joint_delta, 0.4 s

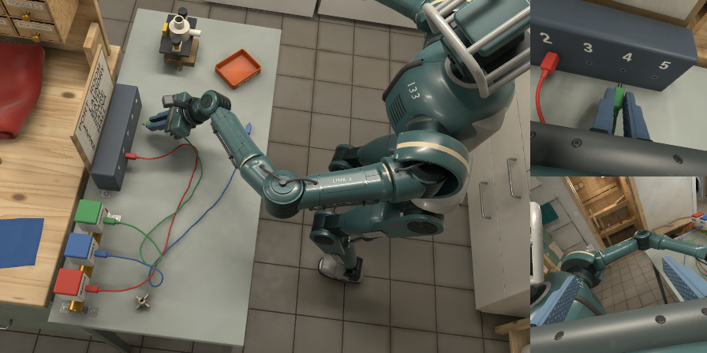R joints 65 31 -9 119 -58 79 5, 303 -81 1304, -14 98 -17, 98 11 -17, 110. L joints 83 31 -96 74 -144 57 76, 710 213 937, 77 17 -62, 20 -98 -1, 13. Torso joints 379. Base. Camera 319 807 2098, 5 -43 -90, -95 -31 9

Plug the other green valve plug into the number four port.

L499495501487504493492487
